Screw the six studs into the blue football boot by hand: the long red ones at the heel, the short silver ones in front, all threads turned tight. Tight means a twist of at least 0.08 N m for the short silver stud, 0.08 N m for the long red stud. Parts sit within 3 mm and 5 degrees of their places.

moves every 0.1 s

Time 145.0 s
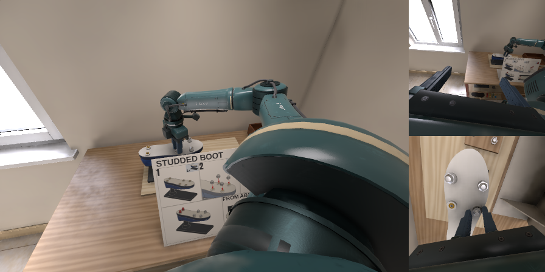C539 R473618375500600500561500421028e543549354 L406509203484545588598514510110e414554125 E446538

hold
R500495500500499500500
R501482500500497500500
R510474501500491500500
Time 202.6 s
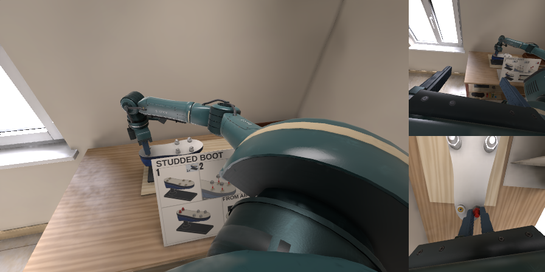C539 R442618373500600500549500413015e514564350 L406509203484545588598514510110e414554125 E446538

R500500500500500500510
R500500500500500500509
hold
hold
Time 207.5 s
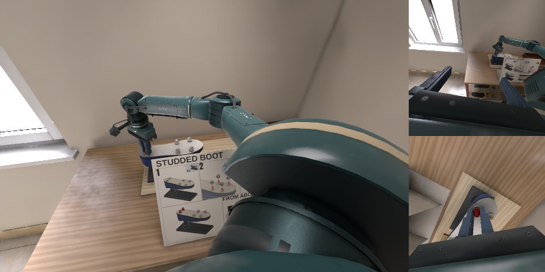C539 R442618373500600500425500566015e514558352 L406509203484545588598514510110e414554125 E446538

R500500500499556500500
R500500500499556500500
R500500500500556499500e500499500
R500500500500557499500
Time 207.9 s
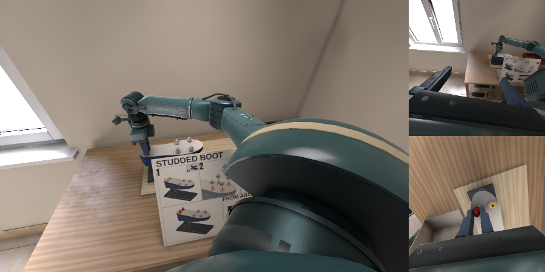C539 R442618373500600500489500599015e514559352 L406509203484545588598514510110e414554125 E446538

R500500500499556500500
R500500500499556500500
R500500500499557499500
R500500500500557499500
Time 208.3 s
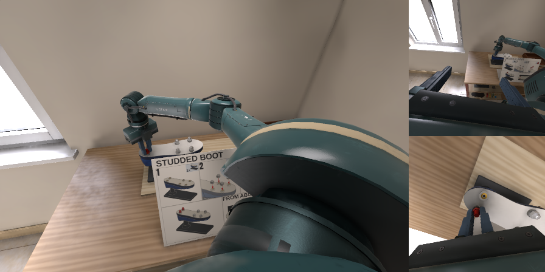C539 R442618372500600500574500568015e514560352 L406509203484545588598514510110e414553125 E446538

R500500500500556499500
R500500501500556500500
R500500501499556500500
R501500501499557499500
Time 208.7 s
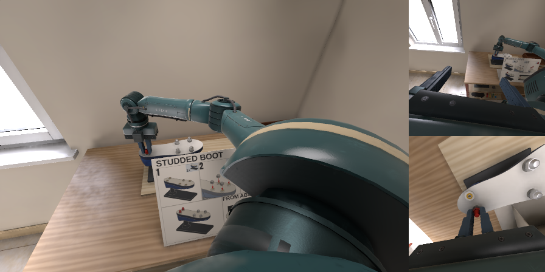C539 R442618373500600500600500491015e514561351 L406509203484545588598514510110e414553125 E446538

R501500501500557499500
R501500501500556499500
R501500501500556499500
R501500500500555499500
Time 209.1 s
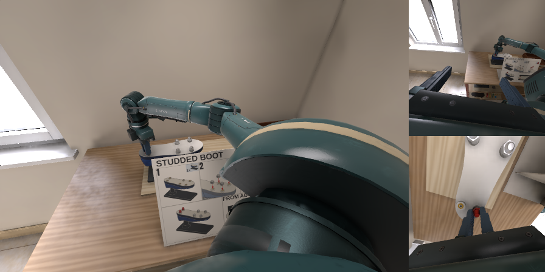C539 R442618373500600500568500426015e514563351 L406509203484545588598514510110e414553125 E446538

R501500500500538499500
hold
R501500500500503500500
hold
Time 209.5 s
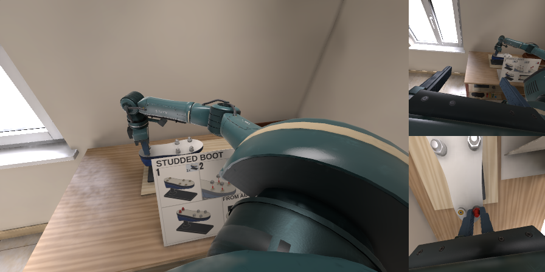C539 R442618372500600500529500404015e514564350 L406509203484545588598514510110e415553125 E446538

hold
R501500500499499500510
R501500500499499500509
hold
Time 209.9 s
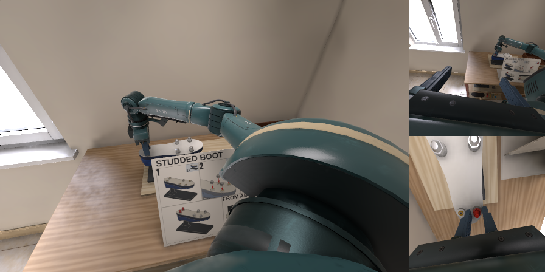C539 R442618373500600499530500404024e514564350 L406509203484545588598514510110e414553125 E446538

hold
R500500500501499500500
R500500500501482500500
R500500500500460500500
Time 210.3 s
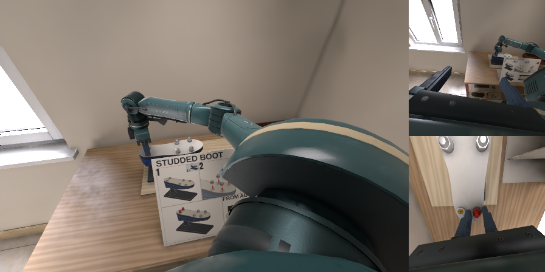C539 R442618373500600500547500412024e514563351 L406509203484545588598514510110e414553125 E446538

R499500500500449500500
R499500500500446500500
R500500500500446500500
R500500500501446501500
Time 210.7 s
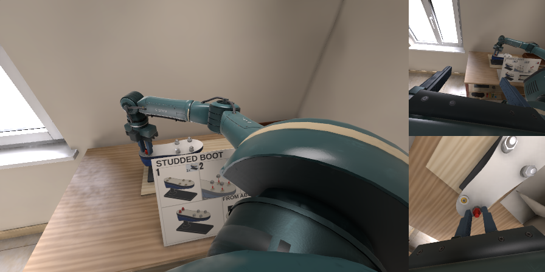C539 R442618373500600500596500471024e513562351 L406509203484545588598514510110e414553125 E446538

R500500500501446501500
R500500500500446501500
R500500500500446500500
R501500500501446500500
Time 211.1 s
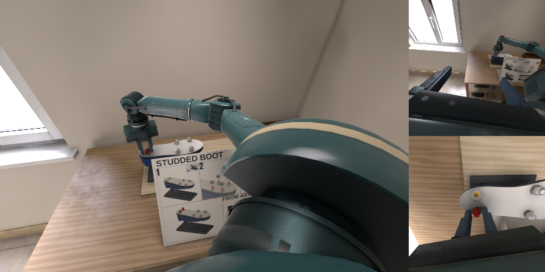C539 R442618372500600500587500550024e514560351 L406509203484545588598514510110e414553125 E446538

R500500500501446501500
R500500501500446501500
R500500500500446500500
R500500500500446500500
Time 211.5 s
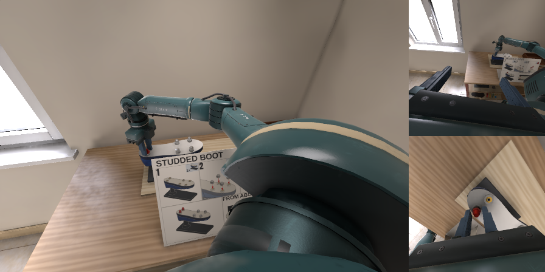C539 R442618373500600500524500597024e514559352 L406509203484545588598514510110e414553125 E446538

R500500500500446500500
R500500500501446501500
R499499500500446501500
R500500500500446500500
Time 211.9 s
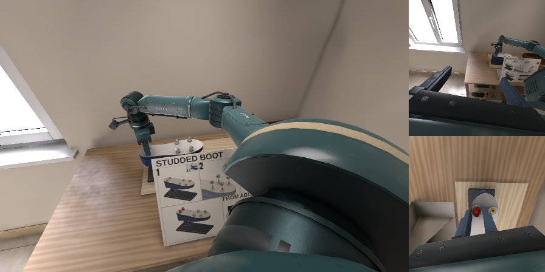C539 R442617373500600500447500585024e514558352 L406509203484545588598514510110e414553125 E446538

R500500499500446500500
R500500500500446501500
R500500500501446501500
R500500500501447500500
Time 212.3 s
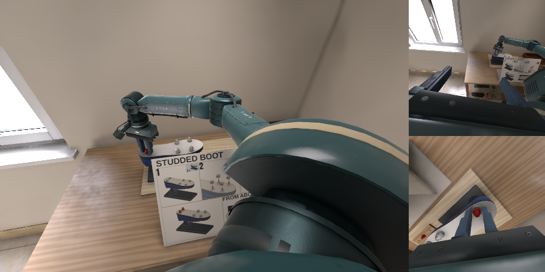C539 R442618373500600500402500520024e514557352 L406509203484545588598514510110e414553125 E446538

R500500500500446500500
R499500500500446500500
R500500500500445501500
R500500500500447501500
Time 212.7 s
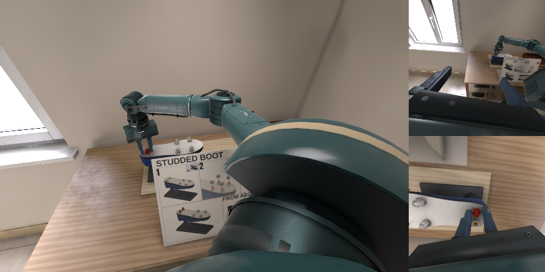C539 R442618373500600500418499443024e514556352 L406509203484545588598514510110e414553125 E446538

R501500500501465500500
R500500500501486500500
R500500500500497500500
hold
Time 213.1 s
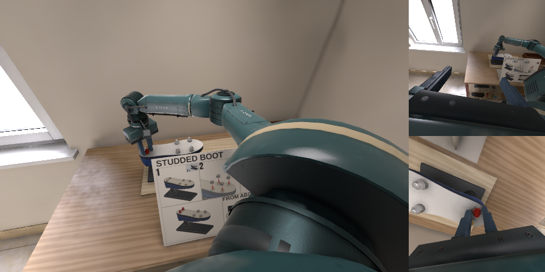C539 R442618373500600500432500426024e514556352 L406509203484545588598514510110e414553125 E446538

R500500500500500500487
hold
hold
hold
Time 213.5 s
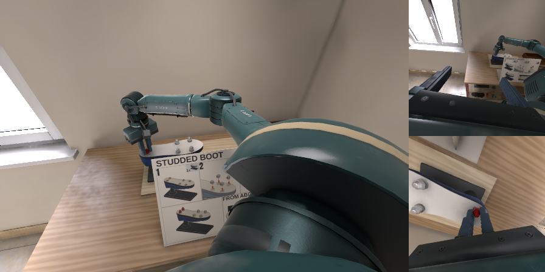C539 R442618373500600500432500426016e514556352 L406509203484545588598514510110e414553125 E446538

R500500500500502500500
R500500500500519500494
R500500500499541499500
R500500500499553499500
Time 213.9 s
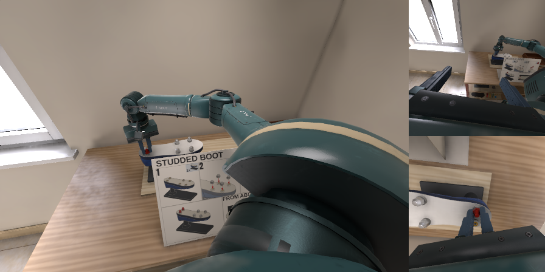C539 R442618373500600500409500458016e514556352 L406509203484545588598514510110e414553125 E446538

R500500500500556500500
R500500500500556500500
R500500500499557500500
R500500500499557499500
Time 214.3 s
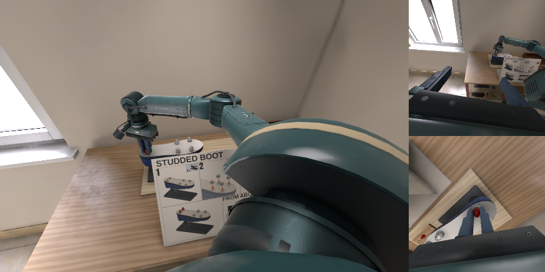C539 R442618373500600500404500530016e514557352 L406509203484545588598514510110e414553125 E446538

R500500500500557499500
R500500500500556500500
R500500500500557500500
R501500500499557500500
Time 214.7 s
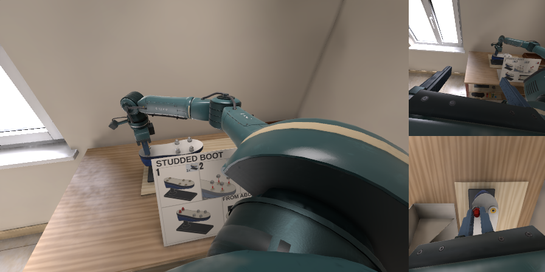C539 R442618373500600500459500591015e514559352 L406509203484545588598514510110e414553125 E446538

R501500500499556500500e500498501
R501500500499556499500
R501500500499556499500
R501500500499556499500
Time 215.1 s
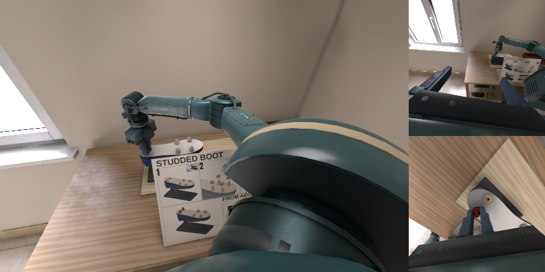C539 R442618373500600500549500587015e514559352 L406509203484545588598514510110e415553125 E446538

R501500500500557499500
R501500500500556499500
R501500500499556499500
R501500500499556499500
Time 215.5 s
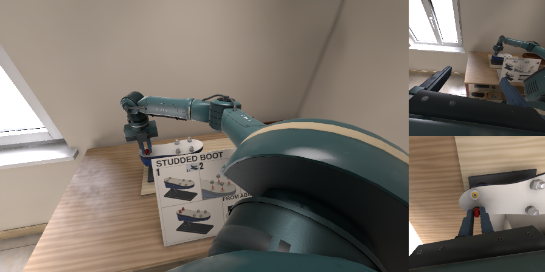C539 R442618373500600500598500522016e514560352 L406509203484545588598514510110e415553125 E446538

R501500500499556499500
R501500500500556499500
R501500500500557499500
R501500500499557499500
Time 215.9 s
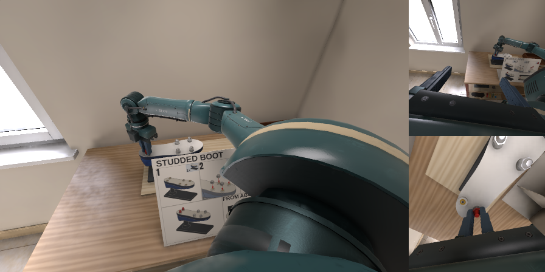C539 R442618373500600500587500451015e514562351 L406509203484545588598514510110e415553125 E446538

R501500500499554500500
R501500500500538500500
R501500500500516499500
hold
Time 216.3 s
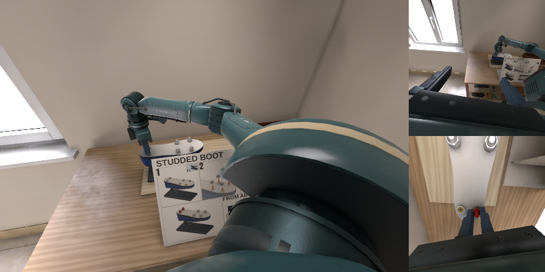C539 R442618373500600500548500412015e514563351 L406509203484545588598514510110e415553125 E446538

hold
R501500500500499500510
R501500500500499500509
R500500500
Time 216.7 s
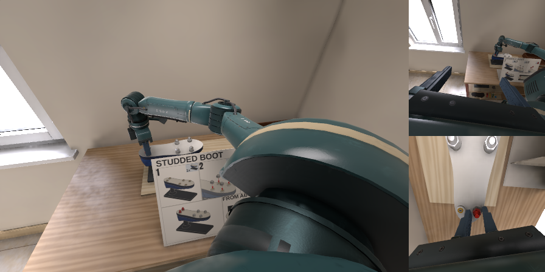C539 R442618373500600500549500413024e514563351 L406509203484545588598514510110e414553125 E446538

hold
R499500500500492500500
R500500500500471500500
R500500500500453500500
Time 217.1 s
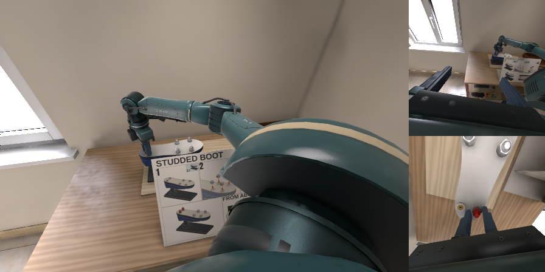C539 R442618373500600500571500430024e514562351 L406509203484545588598514510110e414554125 E446538

R500500500500447500500
R499499500500446501500
R499499500500446501500
R500500500501447501500
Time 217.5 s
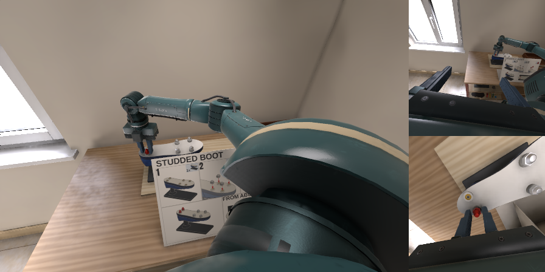C539 R442618373500600499600500493024e514561351 L406509203484545588598514510110e414554125 E446538

R500501500501446501500
R500500500501446500500
R500499500500446500500
R500500500500446500500
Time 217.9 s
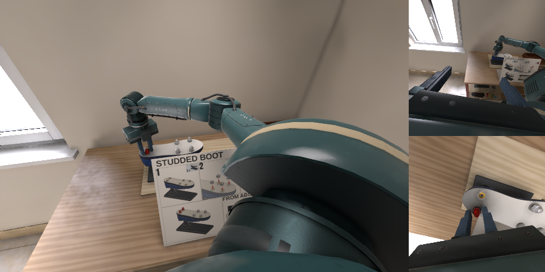C539 R442618373500600500567500574024e514560352 L406509203484545588598514510110e414554125 E446538

R500500500500446501500
R500500500500446501500
R500500500501445501500
R500500500501446500500
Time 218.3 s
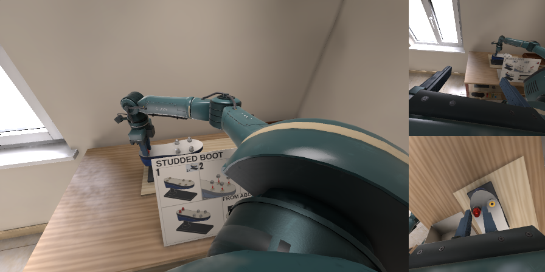C539 R442618373500600500493500600024e514558352 L406509203484545588598514510110e414554125 E446538

R500500500500446500500
R499500500500446500500
R500500500500446501500
R500500500500446501500
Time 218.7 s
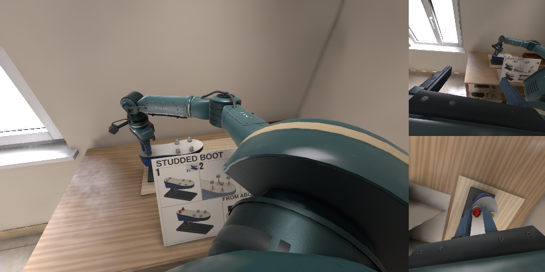C539 R442618373500600500424500565024e514557352 L406509203484545588598514510110e414554125 E446538

R500500500501446500500
R499500500501446500500
R499500500500445500500
R500500500500446500500
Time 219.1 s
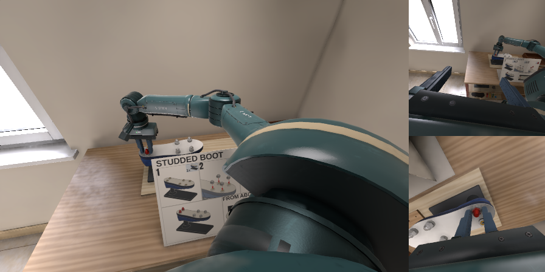C539 R441618373500600500401500490024e514557352 L406509203484545588598514510110e414554125 E446538

R501500500500446501500
R501500500500445501500
R500500500501446500500
R499500500501454500500
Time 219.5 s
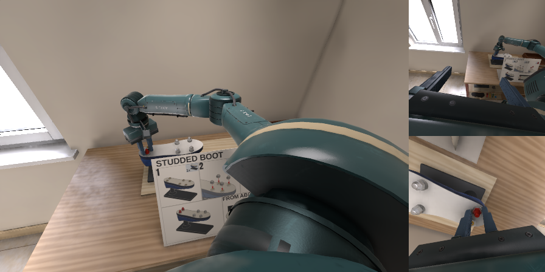C539 R442618373500600500438500422024e514556352 L406509203484545588598514510110e414554125 E446538

R500500500500475500500
hold
hold
hold
R500500500500500500484
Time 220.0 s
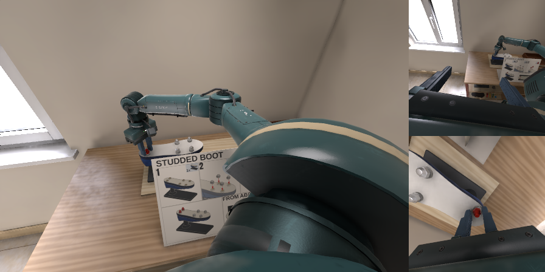C539 R442618373500600500449500414024e514556353 L406509203484545588598514510110e414553125 E446538

hold
hold
hold
R500500500500508500500
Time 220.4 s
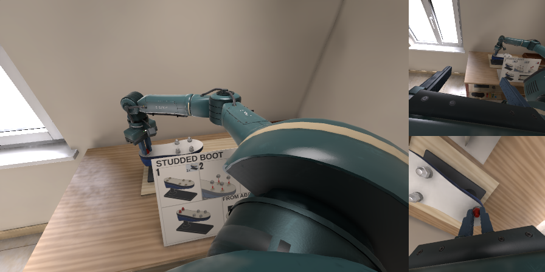C539 R442618373500600500448500415015e514556353 L406509203484545588598514510110e414553125 E446538

R500500500500528500500
R500500500500545500500
R500500500500552499500
R500500500499552499500
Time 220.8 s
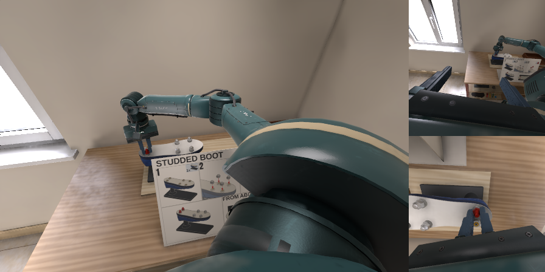C539 R442618373500600500407500463015e514556352 L406509203484545588598514510110e414554125 E446538

R500500500499553500500
R500500500500553500500
R500500500500552500500
R500500500499552500500
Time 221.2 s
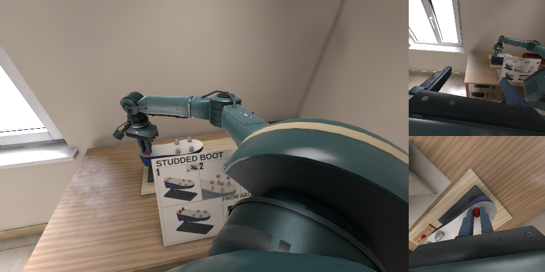C539 R442618373500600500408500539015e514557352 L406509203484545588598514510110e414553125 E446538

R500500500499553500500
R500500500500553499500
R500500500500552499500
R500500500499553500500
